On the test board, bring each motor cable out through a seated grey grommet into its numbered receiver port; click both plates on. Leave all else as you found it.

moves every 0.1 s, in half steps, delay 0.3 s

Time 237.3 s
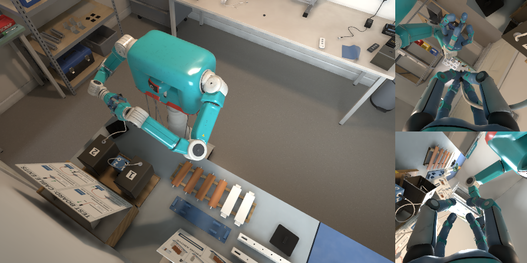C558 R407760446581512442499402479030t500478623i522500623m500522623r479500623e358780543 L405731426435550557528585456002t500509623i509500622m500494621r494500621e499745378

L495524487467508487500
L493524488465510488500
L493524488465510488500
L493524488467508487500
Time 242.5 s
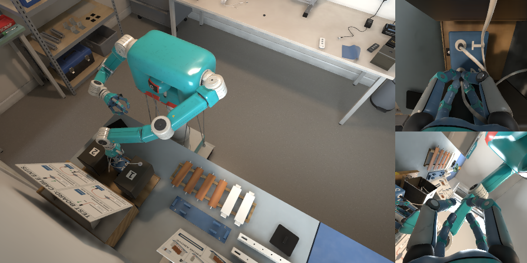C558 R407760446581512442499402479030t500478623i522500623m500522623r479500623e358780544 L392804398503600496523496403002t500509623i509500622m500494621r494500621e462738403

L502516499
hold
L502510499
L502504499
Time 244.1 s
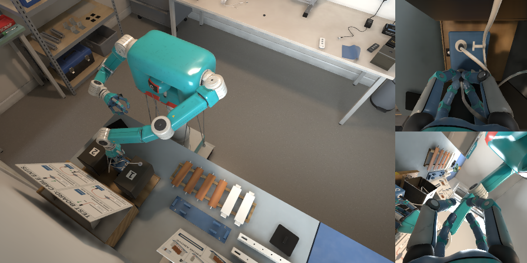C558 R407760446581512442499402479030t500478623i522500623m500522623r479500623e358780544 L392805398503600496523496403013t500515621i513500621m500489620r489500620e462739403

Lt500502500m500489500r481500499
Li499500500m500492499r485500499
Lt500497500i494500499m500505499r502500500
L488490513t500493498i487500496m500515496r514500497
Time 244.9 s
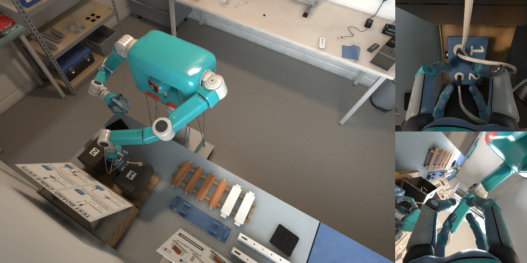C558 R407760446581512442499402479030t500478623i522500623m500522623r479500623e358780544 L393805396502600497524496403039t500529621i525500620m500477620r476500620e463738402

L509464501500510500500t500501502i503500503m500496503r495500503e512478476
L519464494500516500500t500502502i504500503m500496503r495500503
L526464490500520500500
L524464490502524499500
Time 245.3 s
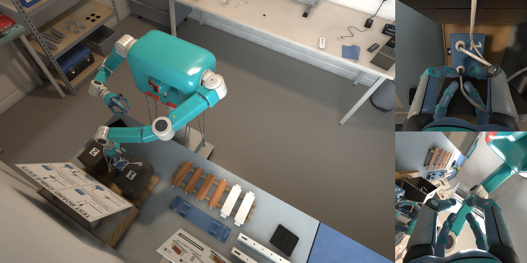C558 R407760446581512442499402479030t500478623i522500623m500522623r479500623e358780544 L392799397502600497522496402027t500524621i519500620m500483619r483500619e463736401

L517468495502528499500t500508501i512500501m500485502r487500502
L508470499503532501500t500508501i512500501r487500502
L504470499503534501500t500507501
L504470499502534499500
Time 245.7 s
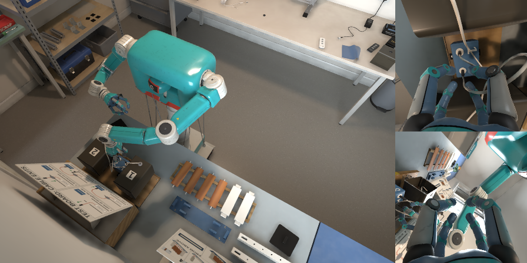C558 R407760446581512442499402479030t500478623i522500623m500522623r479500623e358780544 L397792395502600497506497400032t500526622i522500622m500480622r479500622e469732393

L506472500502534499500
L506470500503536501500
L504470499503536501500
L504470499503534501500
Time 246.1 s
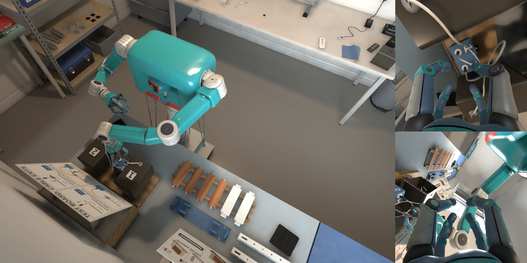C558 R407760446581512442499402479030t500478623i522500623m500522623r479500623e358780544 L398786395501600498481498402054t500534623i534500623m500467623r467500623e471729391

L504472500502532499500
L504474499502532499500
L504478499502526499500
L503482501501518502500
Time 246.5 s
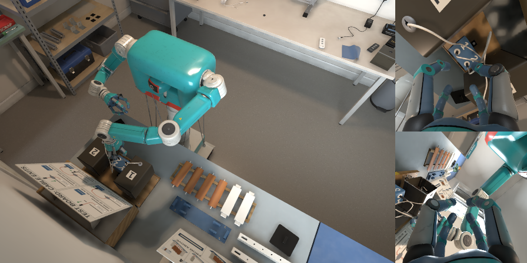C558 R407760446581512442499402479030t500478623i522500623m500522623r479500623e358780544 L399780394500600499456499410054t500534623i534500623m500466623r467500623e472726389

L503490501501510502500
hold
hold
hold
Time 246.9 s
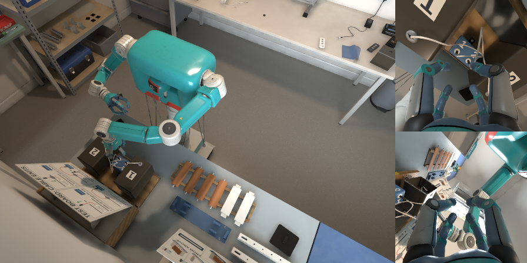C558 R407760446581512442499402479030t500478623i522500623m500522623r479500623e358780544 L400776394499600500441500419054t500534623i534500623m500466623r467500623e473724388

L501470502
L503442501500498500500
L516438496499490503500
L530452490499480507500e539476469
L545476484498472512500
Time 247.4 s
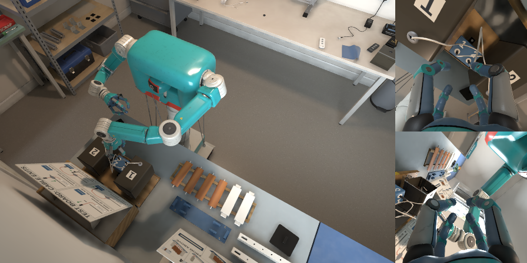C558 R407760446581512442499402479030t500478623i522500623m500522623r479500623e358780544 L400774394500600500441500420054t500534623i534500623m500466623r467500623e473723388

L552496484499466513500
L554506485499466513500
L554506485498466512500
L554506485498466512500
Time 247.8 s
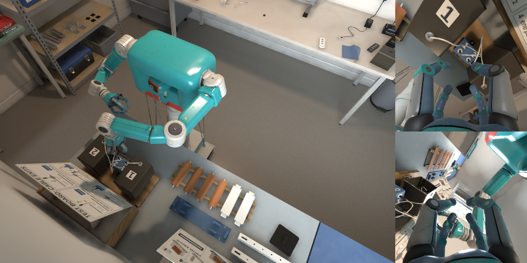C558 R407760446581512442499402479030t500478623i522500623m500522623r479500623e358780544 L405765392494600499452496413054t500534623i534500623m500466623r466500623e480718382

L552506484499466513500
L553506483499466513500
L553506483499466513500
L552504485499466513500
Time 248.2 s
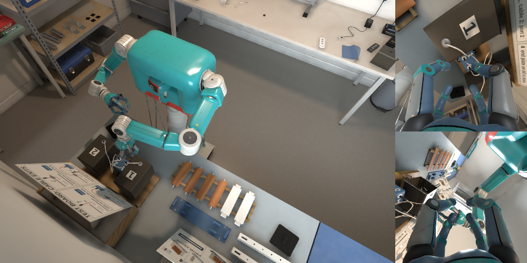C558 R407760446581512442499402479030t500478623i522500623m500522623r479500623e358780544 L417766388485599495476492403054t500534623i534500623m500466623r466500623e496722374

L552504485498466512500
L553506483498466512500
L553506483499466513500
L553506483499466513500
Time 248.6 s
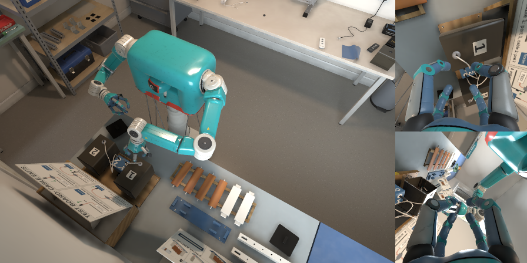C558 R407760446581512442499402479030t500478623i522500623m500522623r479500623e358780544 L428768384477597490503490401054t500534623i534500623m500466623r466500623e510725371

L552506484496466512500
L552506485496466512500
L552504485499466513500
L552504484499466513500
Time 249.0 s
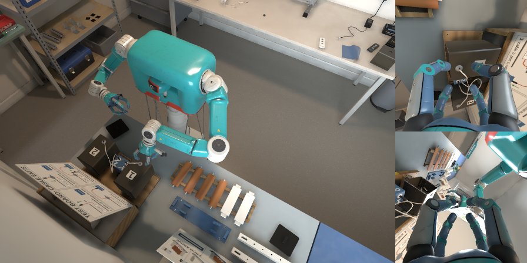C558 R407760446581512442499402479030t500478623i522500623m500522623r479500623e358780544 L440770379470594481532491406054t500534623i534500623m500466623r466500623e528728370

L552506484498466512500
L550506484498468512500
L548506485498468512500
L540504488498474512500
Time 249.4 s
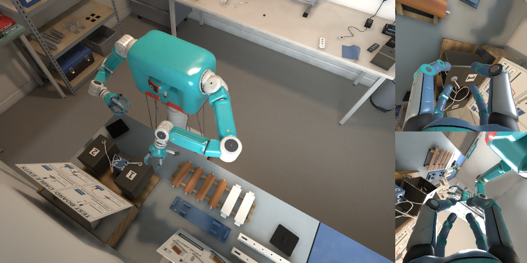C558 R407760446581512442499402479030t500478623i522500623m500522623r479500623e358780544 L450771376467591473553494415054t500534623i534500623m500466623r466500623e538729371

L529502493499482507500
L516500496499490503500
hold
hold
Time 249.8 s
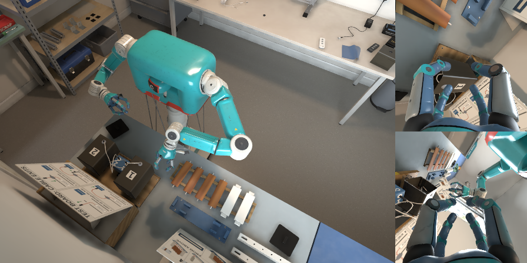C558 R407760446581512442499402479030t500478623i522500623m500522623r479500623e358780544 L460773372466587465571499430054t500534623i534500623m500466623r466500623e549730374

hold
B499500498
B496500491
B493500479
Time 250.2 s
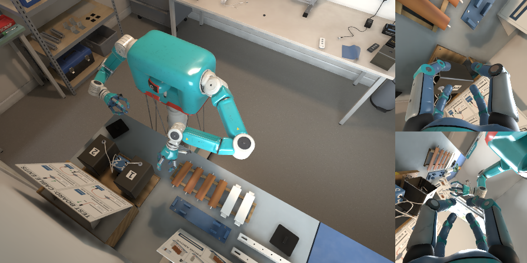C558 R407760446581512442499402479030t500478623i522500623m500522623r479500623e358780544 L462773371467587463574500433054t500534623i534500623m500466623r466500623e551730375

B489500466
B485499456
B481498447
L498498501 B478498436
